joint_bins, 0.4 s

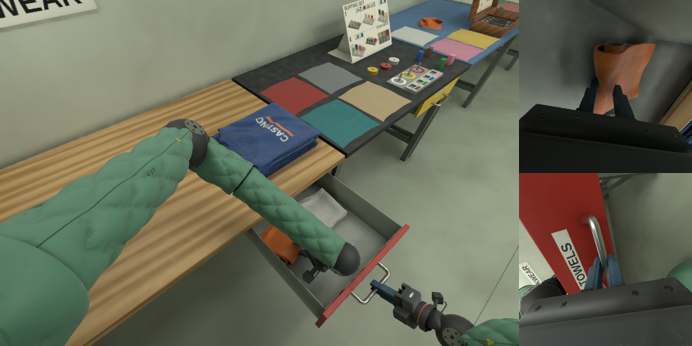R joints 24 80 -95 121 -89 -30 45, 390 -357 686, 68 57 -47, -36 -30 -88, 12. L joints 72 -4 -126 100 47 -99 -111, 521 -138 681, 51 42 -75, 58 48 66, 28. Torso joints 736. Base. Head 0 48. Camera 138 -8 1493, 66 0 -75, 0 -100 0

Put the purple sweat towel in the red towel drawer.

128 128 128 128 128 128 128 1 127 128 133 132 131 132 128 73 128 128 128 128 128 128
